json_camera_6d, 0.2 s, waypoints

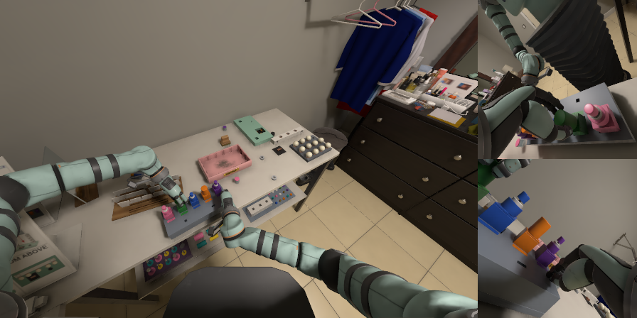R -59 165 690, -10 14 99, -14 -98 12, 0, tips 12 40 102, 20 39 105, 6 43 106. L -235 163 618, 0 68 73, -88 -35 32, 30, tips 13 -18 105, 20 -60 106, 5 -60 105. Base. Head 0 45. Camera 672, 0 -68 -73
{"right": {"position": [-0.059, 0.165, 0.690], "rotation": [-0.985, 0.122, -0.119, -0.136, -0.983, 0.122], "gripper": 0.000, "thumb": [0.012, 0.040, 0.102], "index": [0.020, 0.039, 0.105], "middle": [0.006, 0.043, 0.106]}, "left": {"position": [-0.235, 0.163, 0.618], "rotation": [-0.480, 0.643, -0.596, -0.877, -0.355, 0.323], "gripper": 0.030, "thumb": [0.013, -0.018, 0.105], "index": [0.020, -0.060, 0.106], "middle": [0.005, -0.060, 0.105]}, "base": [0.000, 0.000, 0.000], "head": [0.001, 0.786]}

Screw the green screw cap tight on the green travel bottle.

{"right": {"position": [-0.059, 0.167, 0.693], "rotation": [-0.985, 0.122, -0.118, -0.137, -0.982, 0.128], "gripper": 0.000, "thumb": [0.013, 0.039, 0.102], "index": [0.019, 0.036, 0.104], "middle": [0.005, 0.038, 0.104]}, "left": {"position": [-0.236, 0.163, 0.619], "rotation": [-0.073, 0.731, -0.678, -0.997, -0.055, 0.047], "gripper": 0.029, "thumb": [0.013, -0.018, 0.105], "index": [0.020, -0.060, 0.106], "middle": [0.005, -0.059, 0.105]}, "base": [0.000, 0.000, 0.000], "head": [0.002, 0.786]}
